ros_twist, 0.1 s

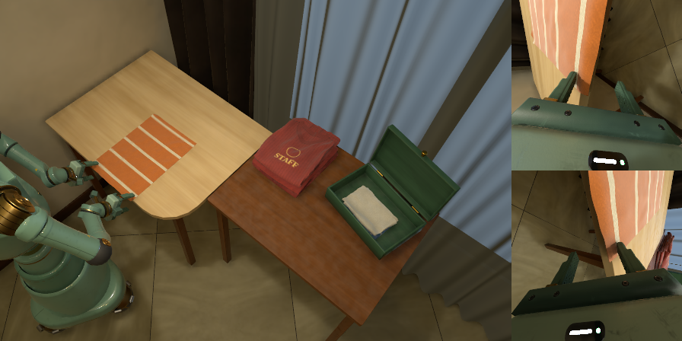R 393 -146 -18, 77 1 -64, 64 0 77, 70. L 392 110 -18, 77 0 -64, -64 0 -77, 71. Base. Camera 98 -1123 1615, 41 34 -84, 66 -75 2

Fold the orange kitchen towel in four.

right_twist: {linear: {x: -0.029, y: 0.001, z: -0.009}, angular: {x: 0.00, y: -0.03, z: 0.00}}
right_gripper: {position: 0.070}
left_twist: {linear: {x: -0.014, y: 0.002, z: 0.000}, angular: {x: 0.00, y: 0.00, z: 0.00}}
left_gripper: {position: 0.071}
cmd_vel: {linear: {x: 0.000, y: 0.000}, angular: {z: 0.00}}
